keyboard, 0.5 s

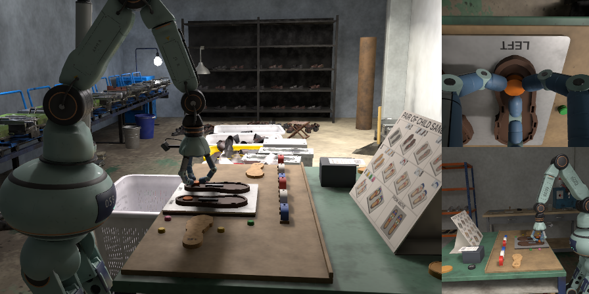R -84 394 1325, 0 100 0, 59 0 81, 22, tips 0 -20 132, 16 9 132, -16 9 132. Base. Camera 1299, 0 21 98, 100 1 0

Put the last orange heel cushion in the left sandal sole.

> f5 w1 x15
